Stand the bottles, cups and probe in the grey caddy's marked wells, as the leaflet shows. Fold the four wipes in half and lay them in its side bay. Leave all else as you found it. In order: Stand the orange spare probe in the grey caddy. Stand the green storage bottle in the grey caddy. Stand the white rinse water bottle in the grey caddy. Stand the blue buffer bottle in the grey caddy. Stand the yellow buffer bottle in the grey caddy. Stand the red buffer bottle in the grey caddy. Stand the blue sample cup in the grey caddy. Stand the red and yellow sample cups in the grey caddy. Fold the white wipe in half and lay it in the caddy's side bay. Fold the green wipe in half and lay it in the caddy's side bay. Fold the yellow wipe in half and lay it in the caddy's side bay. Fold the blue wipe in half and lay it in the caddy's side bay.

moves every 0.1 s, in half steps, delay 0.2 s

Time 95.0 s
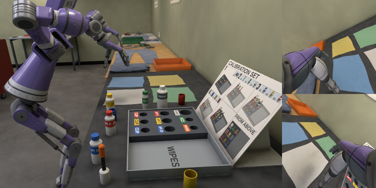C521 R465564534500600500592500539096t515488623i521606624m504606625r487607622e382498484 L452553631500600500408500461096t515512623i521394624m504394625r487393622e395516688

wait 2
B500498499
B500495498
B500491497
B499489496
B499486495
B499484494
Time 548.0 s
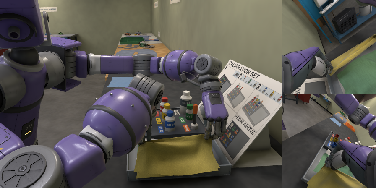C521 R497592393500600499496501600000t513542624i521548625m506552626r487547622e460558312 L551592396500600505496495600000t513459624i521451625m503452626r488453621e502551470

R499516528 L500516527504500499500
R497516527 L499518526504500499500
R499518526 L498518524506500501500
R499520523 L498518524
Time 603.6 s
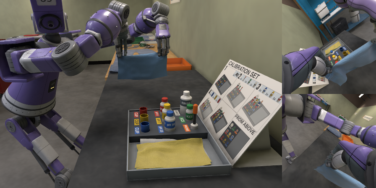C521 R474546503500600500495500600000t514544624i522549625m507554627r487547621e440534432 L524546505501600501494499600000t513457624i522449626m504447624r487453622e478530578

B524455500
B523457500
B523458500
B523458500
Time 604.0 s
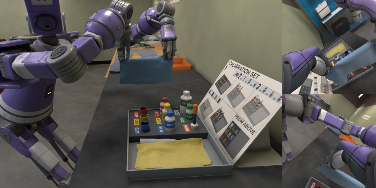C521 R478546483500600500495500600000t514544624i522549625m507554627r487547621e444534411 L528546485501600501494499600000t513457624i522449626m504447624r487453622e482530558

B523458500
B523458500
B522459500
B521460500
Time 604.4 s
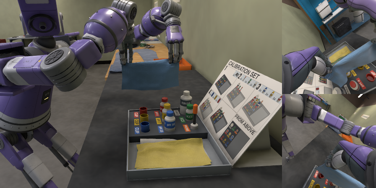C521 R482546464500600500495500600000t514544624i522549625m507554627r487547621e447534392 L532546466500600501494500600000t513457624i522449626m504447624r487453622e486530539

B521461500
B521461500
B521462500
B520463500
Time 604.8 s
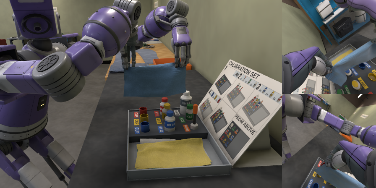C521 R486546446500600500495500600000t514544624i522549625m507554627r487547621e451534374 L535546448501600501494500600000t513457624i522449626m504447624r487453622e490530520

B519465500
B519466500
B519466500
B518468500
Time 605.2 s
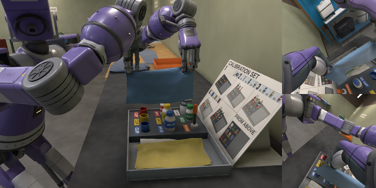C521 R489546429500600500495500600000t514544624i522549625m507554627r487547621e454534357 L539546431500600501494499600000t513457624i522449626m504447624r487453622e493530503

B516469500
B516471500
B515473500
B514474500
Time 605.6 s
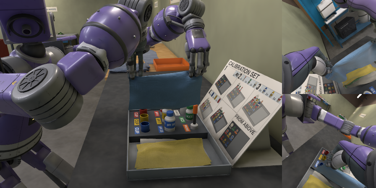C521 R492546414500600500495500600000t514544624i522549625m507554627r487547621e457534342 L542546417500600501494499600000t513457624i522449626m504447624r487453622e496530488

B513475500
B512477500
B512478500
B511480500
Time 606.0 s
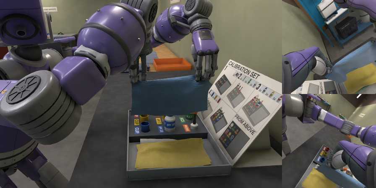C521 R494546403500600500495500600000t514544624i522549625m507554627r487547621e460534330 L544546405500600501494499600000t513457624i522449626m504447624r487453622e499530476

B510483500
B508485500
B507486500
B507487500
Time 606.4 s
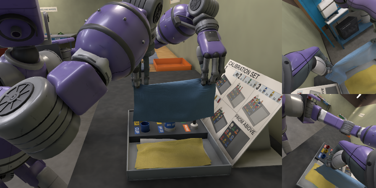C521 R496546394500600500495500600000t514544624i522549625m507554627r487547621e462534321 L546546396500600501494499600000t513457624i522449626m504447624r487453622e500530467

B506489500
L502500499 B505492500
B504494500
B502495500
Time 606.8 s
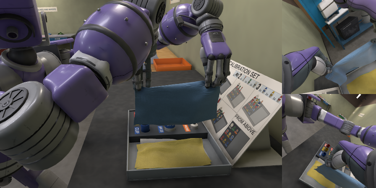C521 R497546389500600500495500600000t514544624i522549625m507554627r487547621e463534315 L547546391500600501494499600000t513457624i522449626m504447624r487453622e502530461

hold
hold
hold
hold
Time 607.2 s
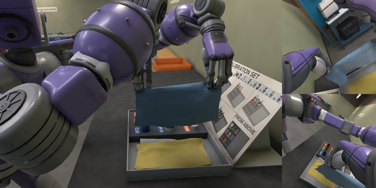C521 R497546386500600500495500600000t514544624i522549625m507554627r487547621e463534313 L547546389500600501494499600000t513457624i522449626m504447624r487453622e502530459

hold
hold
hold
hold
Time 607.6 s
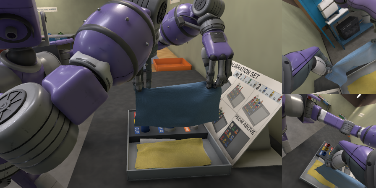C521 R498546387500600500495500600000t514544624i522549625m507554627r487547621e463534313 L547546389500600501494499600000t513457624i522449626m504447624r487453622e502530459

hold
hold
hold
hold
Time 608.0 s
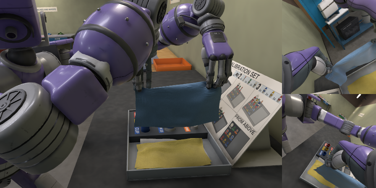C521 R498546387500600500495500600000t514544624i522549625m507554627r487547621e463534313 L547546389500600501494499600000t513457624i522449626m504447624r487453622e502530459

hold
hold
hold
hold
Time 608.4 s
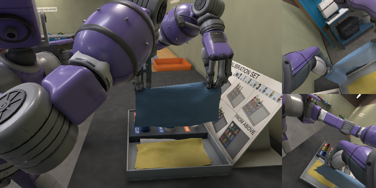C521 R498546387500600500495500600000t514544624i522549625m507554627r487547621e463534313 L547546389500600501494499600000t513457624i522449626m504447624r487453622e502530459

hold
R501506494 L501506494
R501514487 L501514487
R502526476 L502526476
R503536468 L502536466
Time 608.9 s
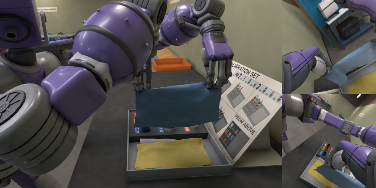C521 R498547386500600500495500600000t514544624i522549625m507554627r487547621e463535312 L547547389500600501494500600000t513457624i522449626m504447624r487453622e502530459

R503542460 L503542460
R505544459 L505544459500502500500
R505544459500502500500 L505546459
R505544459 L505546459
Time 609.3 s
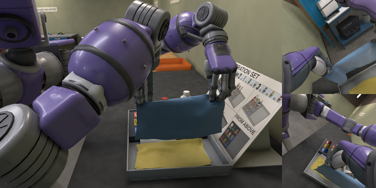C521 R498554379500600500495500600000t514544624i522549625m507554627r487547621e460540308 L548554382500600501494499600000t513457623i522449626m504447624r487453622e503534455

R502546459 L504546458
R503546460 L504544458
R503546460e475522476 L503546460
R503546463498502501500e476518478 L504546465497502500500
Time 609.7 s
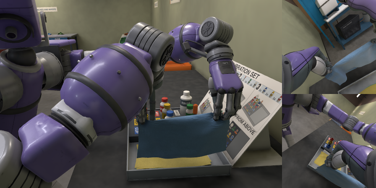C521 R499564371500600500495500600000t514544624i522549625m507554627r487547621e456546302 L549564373500600501495499600000t513457623i522449626m504447625r487453622e504538449

R501546472 L503546473
R501542482 L501542482
R503540490 L501540492
R501542494 L501542494e502514499
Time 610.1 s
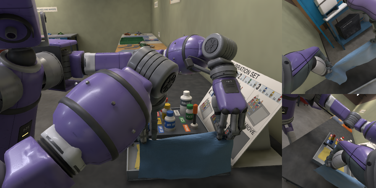C521 R500573364500600500496500600000t514544624i522549625m507554627r487547621e451551298 L549573366500600500496500600000t513457623i522449626m504447625r487453622e504542444

R500544500 L502544499
R500540503 L500542503m501512494
R498538511 L499540508
R499534518 L499536516
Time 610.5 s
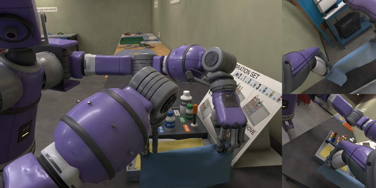C521 R500582363500600500496500600000t514544624i522549625m507554627r487547621e449555297 L549582365500600500496500600000t512456623i522449626m504447625r487453622e504546444

R499526528 L501526524
R499516536 L499520533
R498510538 L500510540
R500508540 L498506541
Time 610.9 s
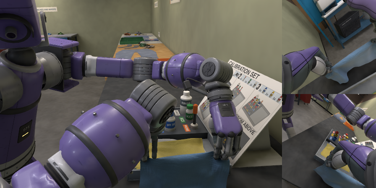C521 R500588367500600500496500600000t514544624i522549625m507554627r487547621e450559298 L549588368500600500496500600000t513456623i522449626m507447625r487453622e503551447

R498508541e517498517 L500504540
R497506540 L500506540
R498506538 L498506538
R498508538 L498506538
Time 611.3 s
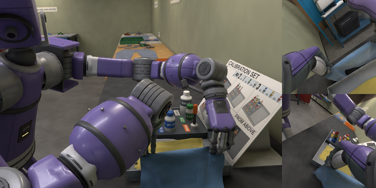C521 R499590376500600499496501600000t514544624i522549625m507554627r487547621e453560302 L549590377500600500496500600000t513456623i522449626m507447625r487453622e503553455

R498508538 L498506538501500502500
R500508537 L498508538504500502500e494494529
R498510538 L498508538506500501500
R497510537 L500508537506500501500
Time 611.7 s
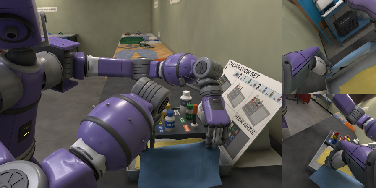C521 R499591384500600500496500600000t514544624i522549625m507554627r487547621e456561306 L548591385500600500496500600000t513456623i522449626m507447625r487453622e501554462

R497510537 L499510536506500501500
R499510536 L498510534506500501500
R499512536 L499512536506500501500
R499512536 L499512536504500499500
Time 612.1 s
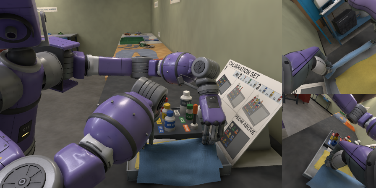C521 R499593391500600500496500600000t514544624i522549625m507554627r487547621e459562310 L548593393500600504496496600000t513456623i522449626m507447625r487453622e500553467

R499512533 L501512534504500499500
R499512533 L499512533506500501500
R500514530 L500514530506500501500
R499514528 L499514528506500501500
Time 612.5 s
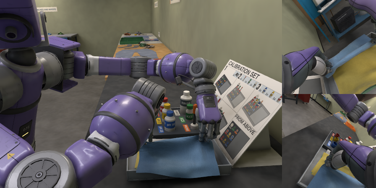C521 R498596398500600500496500600000t514544624i522549625m507554627r487547621e462563315 L548595400500600507496493600000t513456623i522449626m507447625r487453622e499554472

R497516527 L500514527
R497516527 L499514526504500499500
R499518526 L499516526504500499500
R499516526e506502515 L499518526506500501500
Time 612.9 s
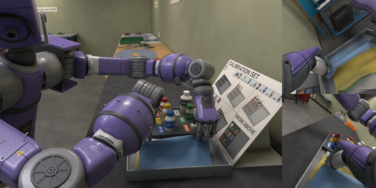C521 R498599404500600499496501600000t514544624i522549625m507554627r487547621e464565319 L548598406499599510496489599000t513456623i522449626m507447625r487453622e497555475

R499518523 L499518523
R500518520 L500518520503500500500
R499520518 L500518517
R499518516 L500518517
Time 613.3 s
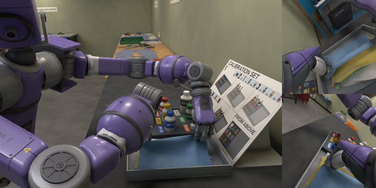C521 R498602409500600500496500600000t514544624i522549625m507554627r487547621e465566323 L547601411499599513496487599000t513456623i522449626m507447625r487453622e496555477

R499518513 L499518516
R499518513 L499518513
R498520514 L499518513
R499520513 L499520513
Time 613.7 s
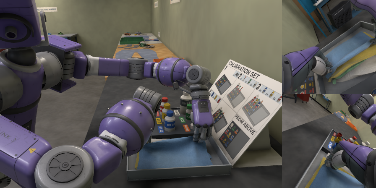C521 R498606412500600500496500600000t514544624i522549625m507554627r487547621e465568325 L547605414499599514496486599000t513456623i522449626m507447625r487453622e495557479

R500516510 L501516512
R500512507 L502512509
R499508506 L501506504
L500504503
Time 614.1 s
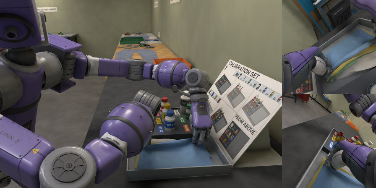C521 R498609414500600500496500600000t514544624i522549625m507554627r487547621e465570327 L547609417499599514496486599000t513456623i522449626m507447625r487453622e494558481

R500502503
hold
L500502500
hold
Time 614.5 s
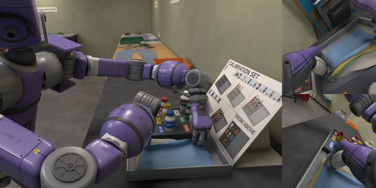C521 R498611415500600500496500600000t514544624i522549625m507554627r487547621e465570328 L547610417499599514496486599000t513456623i522449626m507447625r487453622e493559481

hold
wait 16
L501496502504498499500
L500494503510498500500
L500492503513500501500e507484492
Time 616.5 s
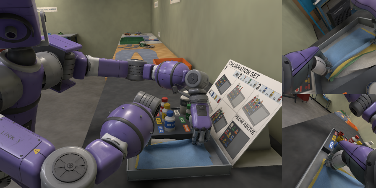C521 R498611415500600500496500600000t514544624i522549625m507554627r487547621e465570328 L547610417499599514496486599000t513456623i522449626m507447625r487453622e493559481

L499492506514498499500t508462477e510484490
L500494510514496499500e506484495
L498498511513496501500
L498500511511496502500
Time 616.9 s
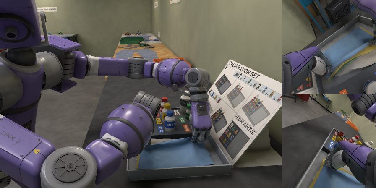C521 R498611415500600500496500600000t514544624i522549625m507554627r487547621e465570328 L547608419499597523495477597000t513456623i522449626m507447625r487453622e495556480

L498500511511494502500
L498502511510496500500
L498504511508496501500
L500506510506498501500
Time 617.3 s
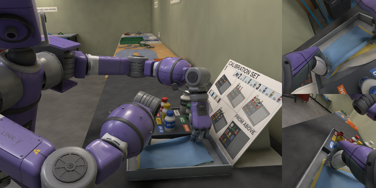C521 R498611415500600500496500600000t514544624i522549625m507554627r487547621e465570328 L547608421498595530492470595000t513455623i522449626m507446625r487453622e495555479

L500506507
L499506506
L499504506
L499504506
